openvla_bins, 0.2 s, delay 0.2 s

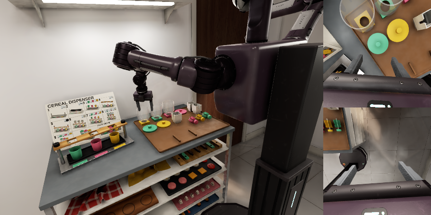R 630 -319 1082, 8 93 36, 85 -25 46, 110. L -104 9 1055, 11 85 51, 98 -1 -20, 74. Base. Camera 1355, -8 -93 -36

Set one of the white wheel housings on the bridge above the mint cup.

128 128 128 128 128 128 255 148 124 138 137 154 136 172 128 128 128
